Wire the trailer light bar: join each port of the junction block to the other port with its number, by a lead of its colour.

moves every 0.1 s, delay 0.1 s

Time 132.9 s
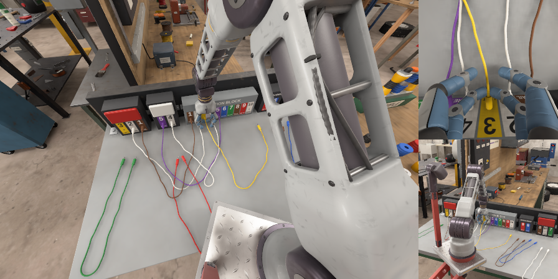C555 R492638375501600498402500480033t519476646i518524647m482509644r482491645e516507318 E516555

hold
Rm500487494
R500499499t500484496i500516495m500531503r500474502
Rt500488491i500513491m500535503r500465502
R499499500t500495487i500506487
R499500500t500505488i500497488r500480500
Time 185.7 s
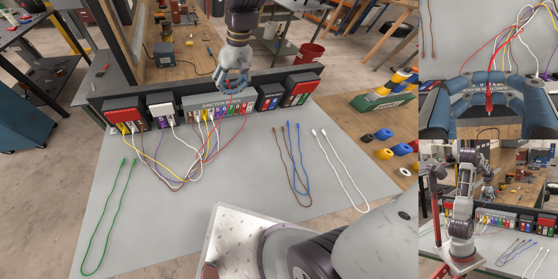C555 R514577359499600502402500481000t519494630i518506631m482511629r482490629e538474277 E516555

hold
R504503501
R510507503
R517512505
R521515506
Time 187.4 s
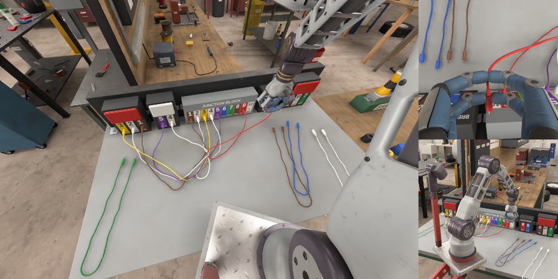C555 R565613374499600502402499480000t519494631i518506631m482511629r482490629e556487302 E516555

R537541513
R531543513
R522541511i500471475
R514537509
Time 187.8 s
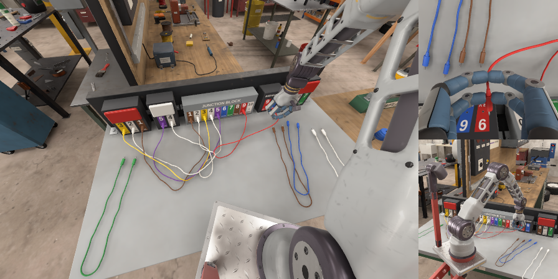C555 R580629379499600502402499480000t519494631i518506631m482511629r482490629e565498313 E516555

R506530506
R503523504
R501512502
hold
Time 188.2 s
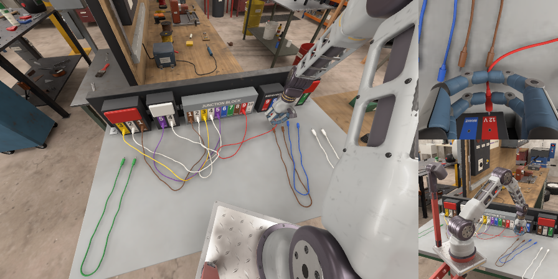C555 R583641382499600502402500480000t519494631i518506631m482511629r482490629e568507321 E516555

hold
hold
hold
R498500510499500499500
R496500520497500499500
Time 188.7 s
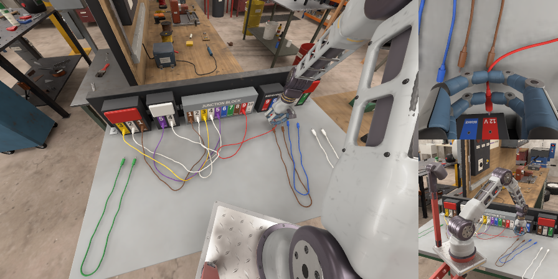C555 R583641383500600502402500480000t519494631i518506631m482511629r482490629e568508322 E516555

R494501526496500499500
R495500524496500499500
R496500521497500499500
R497500516
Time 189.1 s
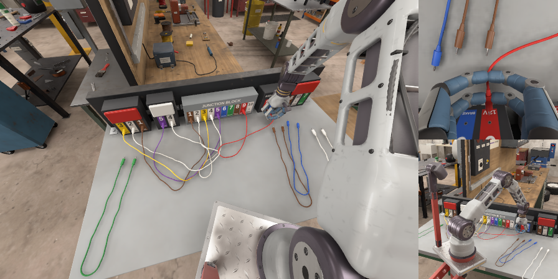C555 R580641392501600497402501480000t519494631i518506631m482511629r482490629e566515327 E516555

R498500511
R498500507
R499500505
R499500505
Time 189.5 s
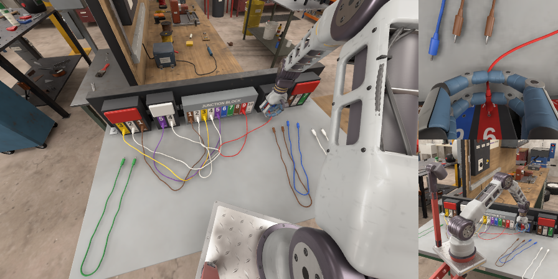C555 R580641396501600497402501480000t519494631i518506631m482511629r482490629e566517329 E516555

R499500505
R499500505
hold
hold
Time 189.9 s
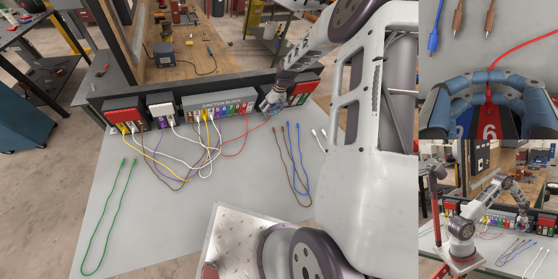C555 R579641397501600497402501480000t519494631i518506631m482511629r482490629e565518329 E516555

hold
R499499504
R498499507
R498499508501500501500
R498499509
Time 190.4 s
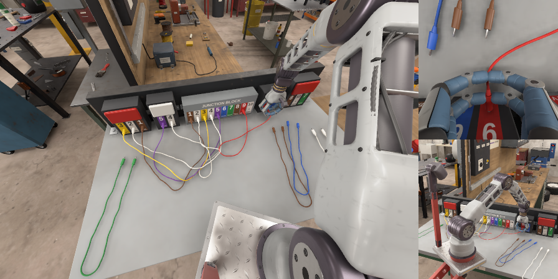C555 R579641398501600496402500480000t519494631i518506631m482511629r482490629e565519330 E516555

R499499509
R498499508
hold
hold
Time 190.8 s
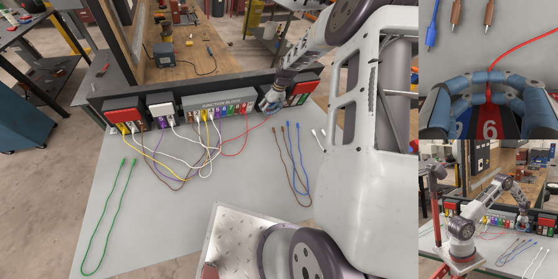C555 R579641400500600497402500480000t519494631i518506631m482510629r482490629e565519331 E516555

R499499504
R500499501
R500499499
R500500498
